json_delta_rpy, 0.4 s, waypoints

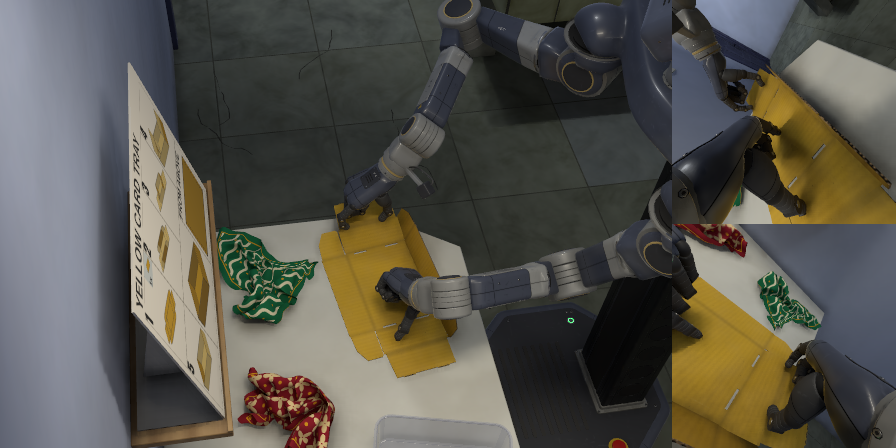R 512 -144 31, 1 0 -100, 99 16 1, 41, tips 15 7 120, 15 84 119, 6 43 74, -10 40 66, -21 39 59. L 489 60 11, 37 0 -93, -2 100 -1, 72, tips 12 13 122, 15 -105 124, 6 -44 75, -10 -40 67, -22 -39 60. Base. Camera 765 977 1484, -11 -61 -79, -99 16 1

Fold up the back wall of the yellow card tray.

{"right": {"position": {"x": 1.1, "y": -0.8, "z": -18.0}, "rotation": {"roll": 0.0, "pitch": 0.0, "yaw": -1.0}, "grip": 0.32, "thumb": {"thumb_x": 0.0, "thumb_y": 10.0, "thumb_z": -5.5}, "index": {"index_x": 1.0, "index_y": -8.1, "index_z": -5.5}, "middle": {"middle_x": 0.0, "middle_y": 0.0, "middle_z": -1.0}, "ring": {"ring_x": 0.0, "ring_y": 0.0, "ring_z": -0.5}, "little": {"little_x": 0.2, "little_y": 0.0, "little_z": -0.7}}, "left": {"position": {"x": -0.9, "y": 3.0, "z": -22.2}, "rotation": {"roll": 2.0, "pitch": 1.7, "yaw": -0.4}, "grip": 0.59, "thumb": {"thumb_x": 8.0, "thumb_y": -5.1, "thumb_z": 2.0}, "index": {"index_x": 8.3, "index_y": 13.9, "index_z": 4.0}, "middle": {"middle_x": 0.1, "middle_y": 0.4, "middle_z": 0.1}, "ring": {"ring_x": 0.0, "ring_y": -0.1, "ring_z": 0.2}, "little": {"little_x": 0.3, "little_y": 0.3, "little_z": 0.6}}}
